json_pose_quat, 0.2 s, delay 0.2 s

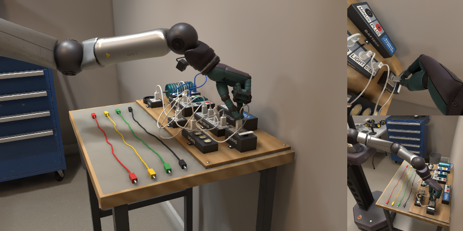R 718 -189 909, 3 -47 -88, 100 0 3, 0, tips 13 38 125, 17 51 125, 6 45 63, -10 41 57, -22 41 52. Base. Camera 265 -842 1190, 36 87 -34, 92 -39 -2
{"arm": {"position": [0.718, -0.189, 0.909], "rotation": [0.181, 0.689, 0.684, -0.161], "gripper": 0.000, "thumb": [0.013, 0.038, 0.125], "index": [0.017, 0.051, 0.125], "middle": [0.006, 0.045, 0.063], "ring": [-0.010, 0.041, 0.057], "little": [-0.022, 0.041, 0.052]}, "base": [0.000, 0.000, 0.000]}

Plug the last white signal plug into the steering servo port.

{"arm": {"position": [0.718, -0.187, 0.899], "rotation": [0.190, 0.675, 0.697, -0.151], "thumb": [0.018, 0.071, 0.110], "index": [0.023, 0.020, 0.110], "ring": [-0.010, 0.043, 0.055], "little": [-0.021, 0.041, 0.051]}}
